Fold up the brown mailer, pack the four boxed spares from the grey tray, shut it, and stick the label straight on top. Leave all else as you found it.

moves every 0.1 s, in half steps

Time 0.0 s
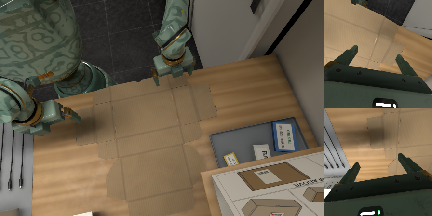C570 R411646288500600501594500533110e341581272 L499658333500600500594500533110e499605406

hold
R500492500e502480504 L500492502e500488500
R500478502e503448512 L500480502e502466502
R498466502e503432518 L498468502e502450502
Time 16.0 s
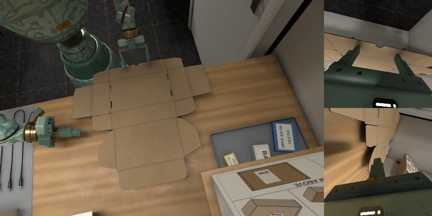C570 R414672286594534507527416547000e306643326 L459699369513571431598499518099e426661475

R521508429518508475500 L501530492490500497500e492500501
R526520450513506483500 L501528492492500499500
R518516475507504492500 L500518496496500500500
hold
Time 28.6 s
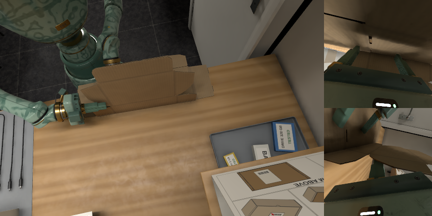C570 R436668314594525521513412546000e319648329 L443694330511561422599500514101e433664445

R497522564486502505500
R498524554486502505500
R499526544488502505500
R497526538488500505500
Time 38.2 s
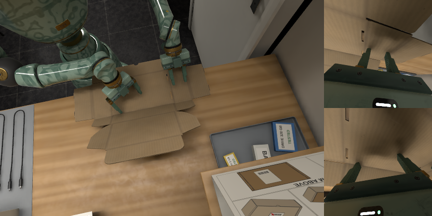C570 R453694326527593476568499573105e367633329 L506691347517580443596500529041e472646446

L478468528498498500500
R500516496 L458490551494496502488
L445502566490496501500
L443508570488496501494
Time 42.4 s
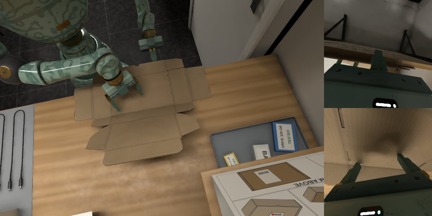C570 R453692326521593471582500557105e370634332 L480708376520538410598498521000e450651485

R498500504500534500500 L504502474504498502500
R496502504498530500500 L504500476504500502500
R498512504498520500500 L503498486
R498520500 L502498496504498500500
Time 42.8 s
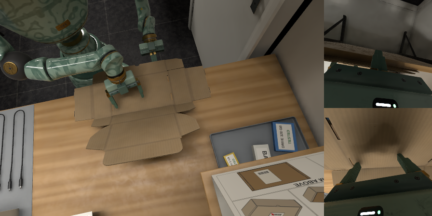C570 R452694326514593467592500538105e373634336 L480709371520540411598499522000e451652481

R500514500 L502484500514494507500
R498514500 L502468502527490514500
L502462506531488516500
L499462510529486518500
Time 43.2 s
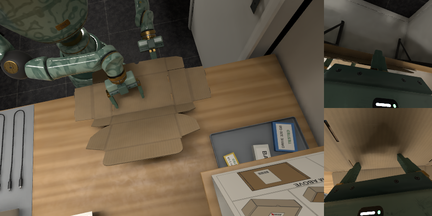C570 R453694326515593466593499538105e373634336 L480703372522556420596503528000e454650483

L497462510529482518500
L498458506527480518500
L498450498519480517500
L503440488513480515500
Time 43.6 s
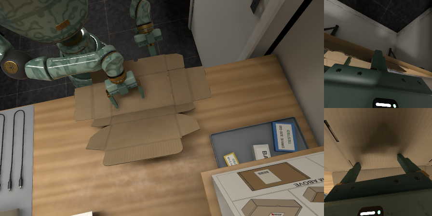C570 R453694326515593466593499538105e373634336 L480694374523572435590509543000e455650481

L506442476513476517500
L508448469515472517500
R496516500 L509456461515470517500
L509464455515470517500
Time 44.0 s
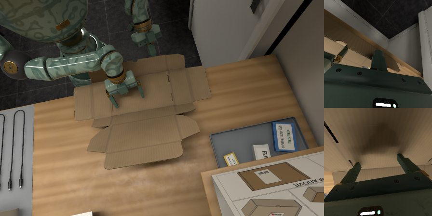C570 R453693326515593466593498537104e373634336 L480684369525582448578514561000e455655467

L510474449515470519500
L512482445515470519500
R496520504502496506500 L512492443513472519500
R494518504 L510502445511476519500
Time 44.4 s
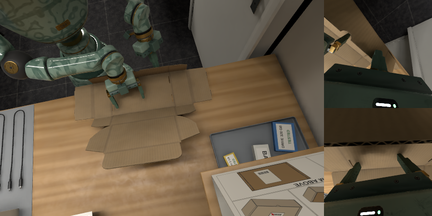C570 R453694326515593466593499536105e374634336 L483681358522590464561516578000e453657443

L506510450511480519500
L505516458509482515500
L505520464509484513500
L504522470507486513500
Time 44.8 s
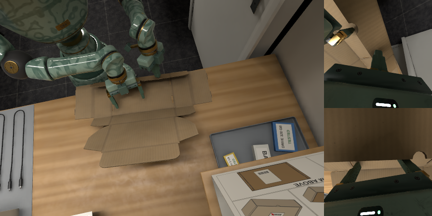C570 R453694326515593466593499537105e374634336 L484684350515596475547515587000e452655428

L503516482503492508500
hold
hold
hold
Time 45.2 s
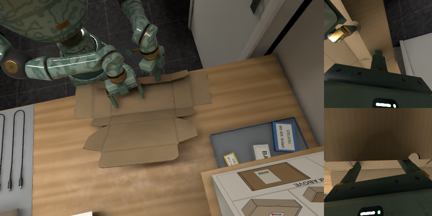C570 R453694326515593466593499537105e374634336 L484686348513596477544516589000e452653425

hold
L499490516493510491500
L495472538485520481500e509518571
L492474552484526477500
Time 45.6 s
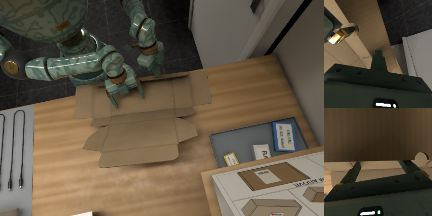C570 R453694326514593466593499537105e374634336 L483682352518594471551517584000e453656433

L490484553484526479500
L490498555486528479500
L490508555485526481500
L498516548485518487500
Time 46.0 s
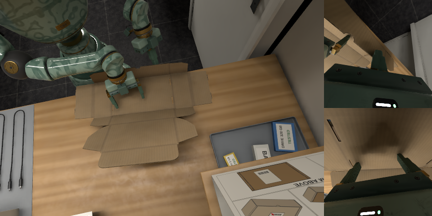C570 R453694326515593466593499537105e374634336 L481681364525586456569516570000e455657456

L509516537486508493500
L522516522490490501500
L535512509491472507500
L542512501491466511500
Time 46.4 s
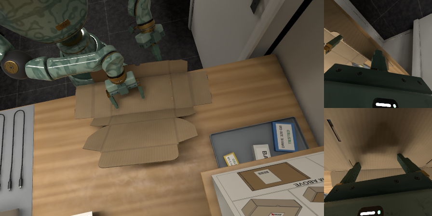C570 R453694326515593466593499537105e373634336 L486684369529582450565522573000e453656465

L544512501491464511500
L544510501491464511500
L542510501491464511500
L542510501491466509500
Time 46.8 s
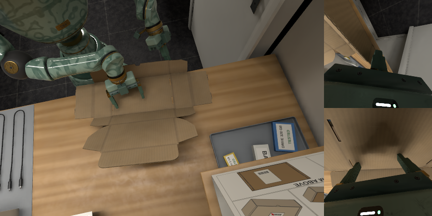C570 R453694326514593466593499537105e373634336 L494686370534581453544531584000e450658461

L542510501491466509500
L542510503491466511500
L538510503491468511500
L524506502494478506500
